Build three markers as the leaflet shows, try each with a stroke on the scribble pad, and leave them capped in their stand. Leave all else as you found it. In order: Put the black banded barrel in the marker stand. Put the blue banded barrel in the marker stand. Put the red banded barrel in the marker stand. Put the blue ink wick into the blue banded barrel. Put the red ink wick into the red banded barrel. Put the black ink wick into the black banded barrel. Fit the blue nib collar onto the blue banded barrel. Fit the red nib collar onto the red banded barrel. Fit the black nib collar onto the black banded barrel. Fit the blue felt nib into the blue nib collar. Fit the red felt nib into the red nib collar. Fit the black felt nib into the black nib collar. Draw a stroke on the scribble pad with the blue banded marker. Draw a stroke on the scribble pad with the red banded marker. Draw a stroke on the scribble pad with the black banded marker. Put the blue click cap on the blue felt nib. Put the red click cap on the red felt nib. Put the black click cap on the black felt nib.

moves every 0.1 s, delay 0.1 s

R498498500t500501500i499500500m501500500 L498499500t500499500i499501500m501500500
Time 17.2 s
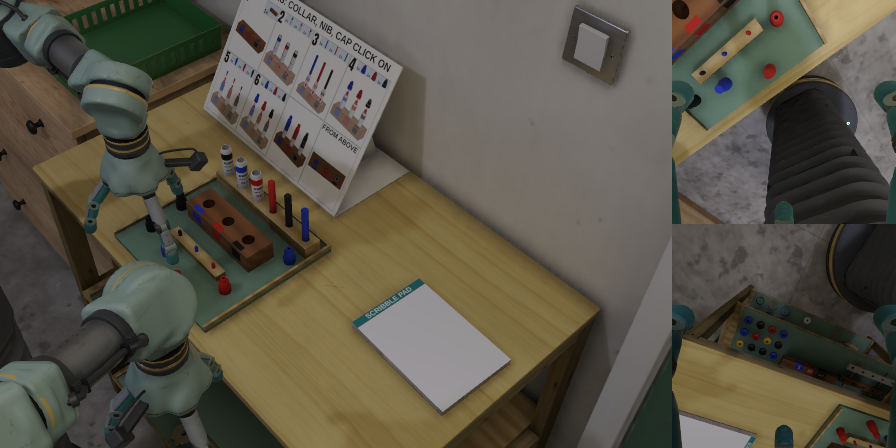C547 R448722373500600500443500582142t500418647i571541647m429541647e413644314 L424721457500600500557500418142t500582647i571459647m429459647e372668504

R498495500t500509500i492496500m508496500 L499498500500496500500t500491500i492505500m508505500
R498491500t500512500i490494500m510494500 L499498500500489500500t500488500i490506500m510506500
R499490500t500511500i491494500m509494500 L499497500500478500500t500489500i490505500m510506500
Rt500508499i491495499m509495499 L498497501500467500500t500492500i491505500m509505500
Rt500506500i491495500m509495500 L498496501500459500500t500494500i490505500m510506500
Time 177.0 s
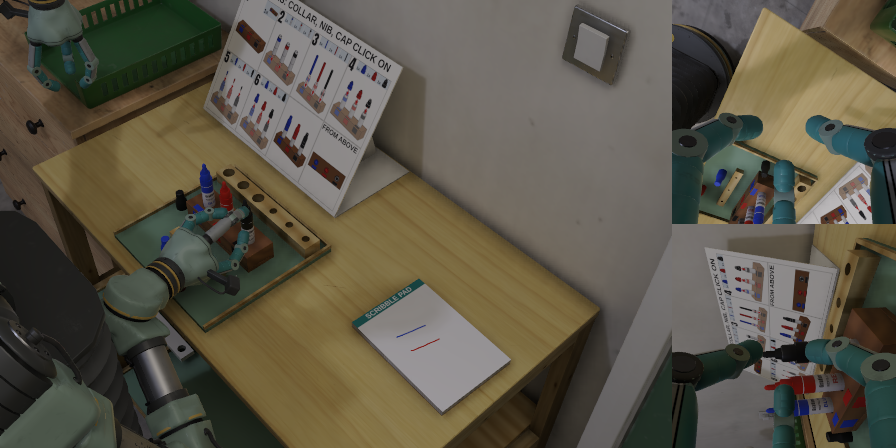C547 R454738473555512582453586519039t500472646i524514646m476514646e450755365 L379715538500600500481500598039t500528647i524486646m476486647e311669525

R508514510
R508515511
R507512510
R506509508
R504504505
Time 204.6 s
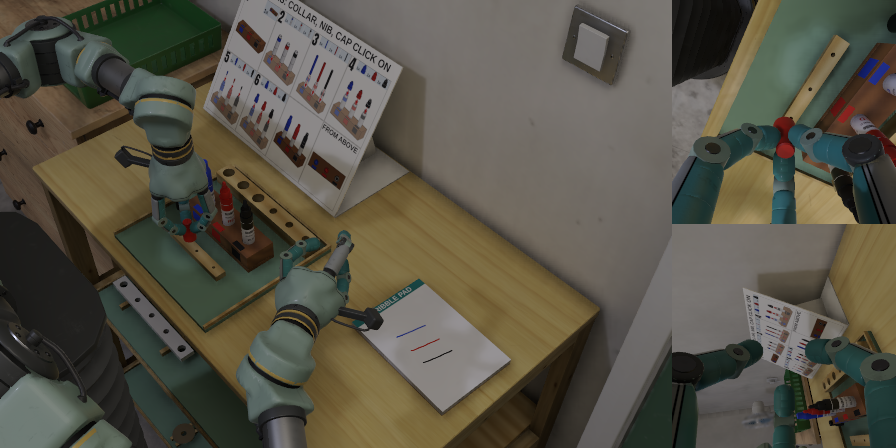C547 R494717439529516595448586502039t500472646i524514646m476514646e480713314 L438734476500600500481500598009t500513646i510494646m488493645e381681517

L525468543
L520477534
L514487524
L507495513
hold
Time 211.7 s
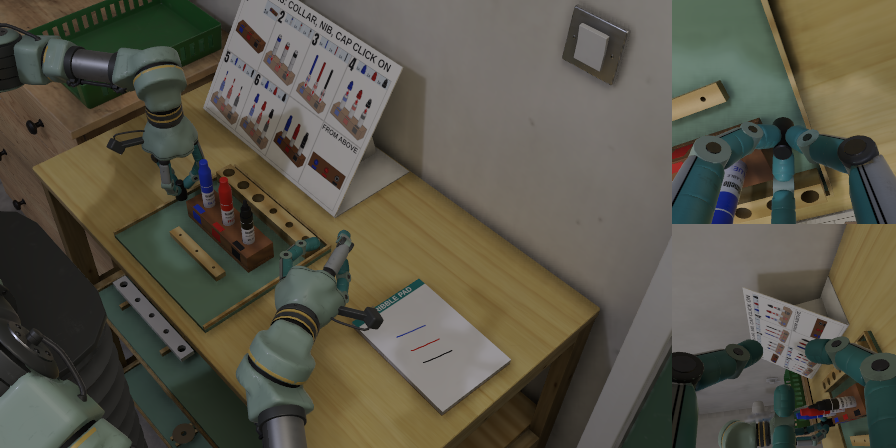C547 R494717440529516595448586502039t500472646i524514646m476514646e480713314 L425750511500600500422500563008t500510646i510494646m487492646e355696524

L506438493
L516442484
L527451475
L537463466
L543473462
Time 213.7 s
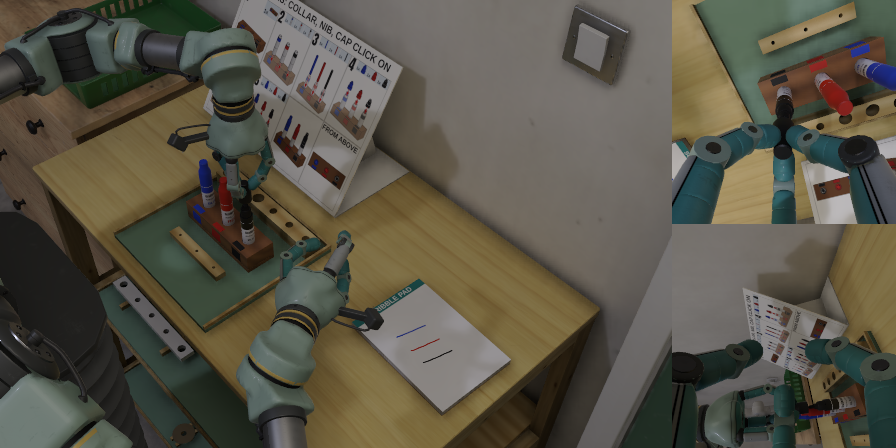C547 R494717439529516595448586502039t500472646i524514646m476514646e480713314 L458726481500600500422500563008t500511646i510494646m488493646e394679508

L498517500
L498516500
L498513500
L498511500
L499509500
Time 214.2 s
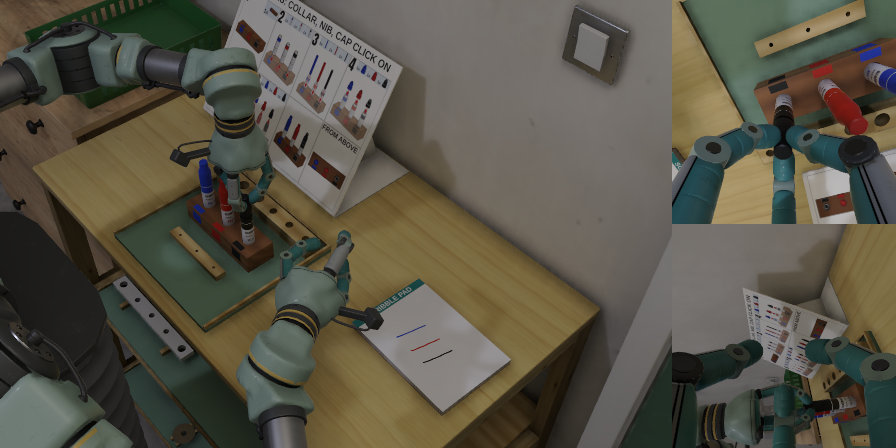C547 R494717439529516595448586502039t500472646i524514646m476514646e480713314 L458733482500600500422500563008t500511646i510494646m488493646e393685508

L499509500i486505492m514508492
L498509500
hold
hold
hold
L498504500t500495498i493502497m507504497
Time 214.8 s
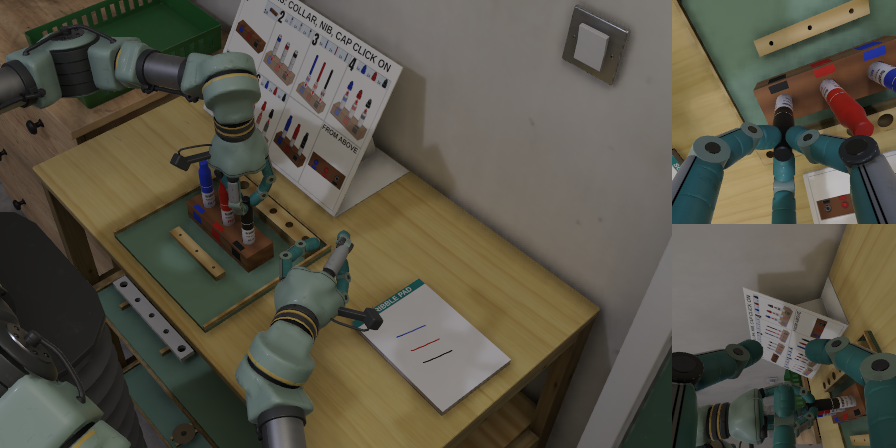C547 R494717439529515595448586502039t500472646i524514646m476514646e480713314 L458734481501600501422500563008t500510646i510494645m488493645e393686508

L498500500t500500501i500500501m501500500
L498498500t500502500i501499500m499500500
L498497500t500503500i502499500m498499500
L498497500t500504499i503498499m497499499
L498495499t500507500i505497500m495497500
L497488500i505497500
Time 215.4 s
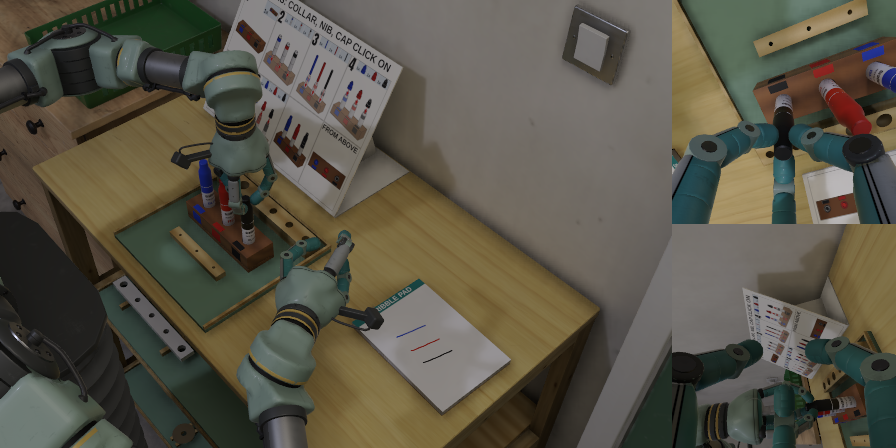C547 R494717440529516595448585502039t500472646i524514646m476514646e480713314 L458734482500600500422500563014t500514646i512493646m485492646e393685508

L495480501t500506501i505497501
L484471506t500509501i509495501m493496501
L471467511m495497501
L457469516
L448475520
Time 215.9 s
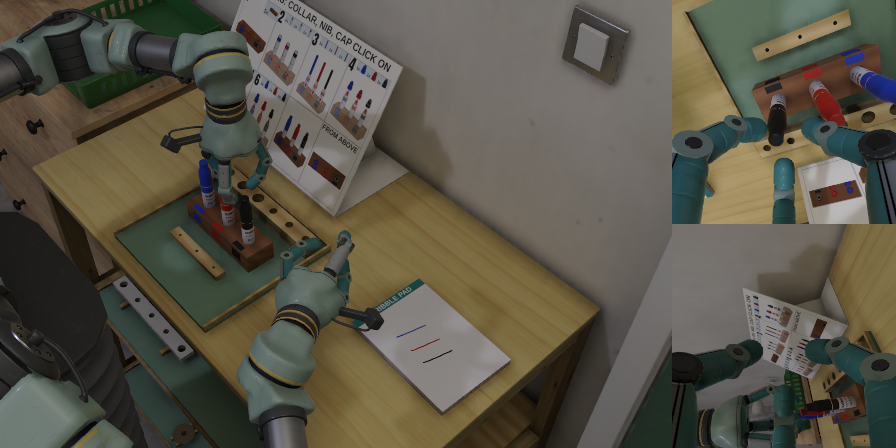C547 R494717439529516595448585502039t500472646i524514646m476514646e480713314 L453725483500600501422500563036t500526647i522487647m477487646e390680511

L443479521
L442481522
L443481521
L443481522
L443480522
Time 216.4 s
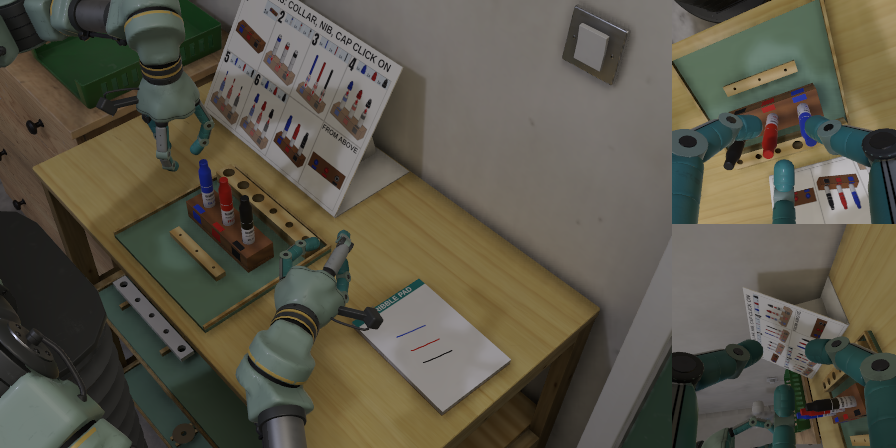C547 R494717439529516595448586502039t500472646i524514646m476514646e480713314 L429716493501600500422500563039t500527647i524486647m476487647e368674523

L443481522
L445482521e445493509
L449484519
L460490515
L472497510
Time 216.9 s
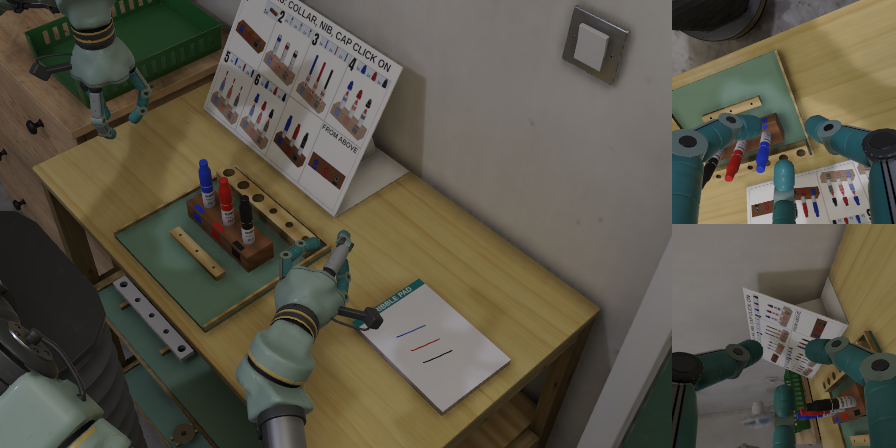C547 R494717439529516595448586502039t500472646i524514646m476514646e480712314 L405708502501600500422500563039t500527647i524486647m476487647e343670528

L485501505
hold
hold
hold
hold
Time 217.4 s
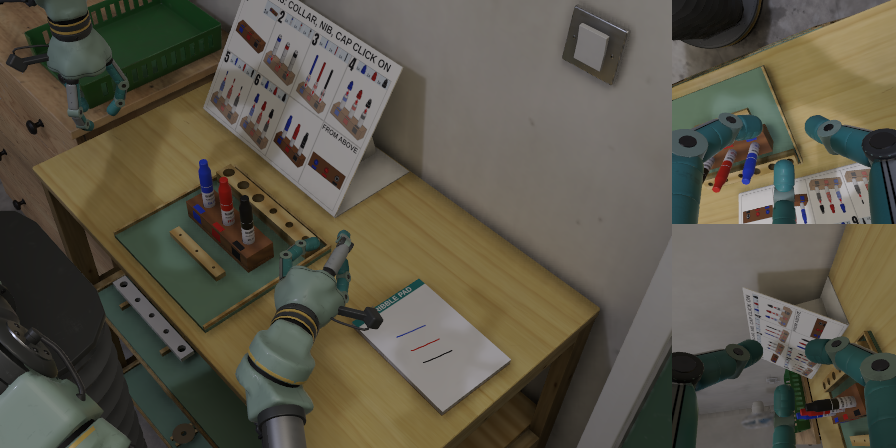C547 R494717440529516595448586502039t500472646i524514646m476514646e480712314 L398707505500600500422500563039t500527647i524486647m476487647e335670528

hold
hold
hold
hold
hold
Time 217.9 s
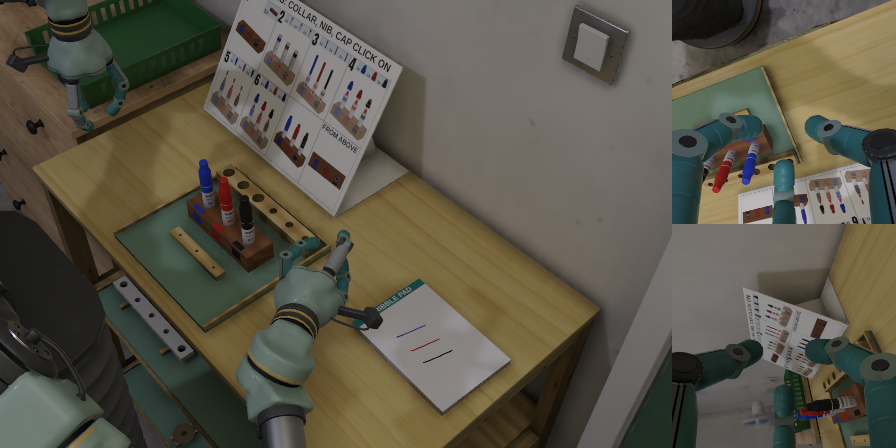C547 R494717440529516595448586502039t500472646i524514646m476514646e480712314 L398707505500600500422500563039t500527647i524486647m476487647e335670528

hold
hold
hold
hold
hold
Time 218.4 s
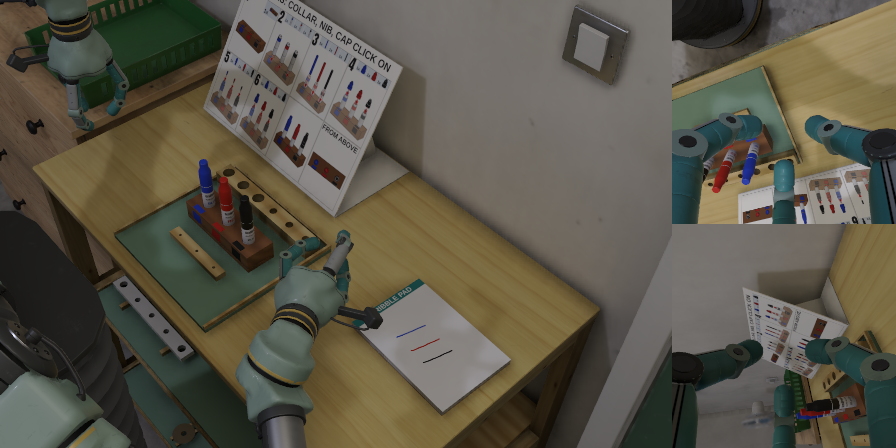C547 R494717440529516595448586502039t500472646i524514646m476514646e480712314 L398707505500600500422500563039t500527647i524486647m476487647e335670528

done
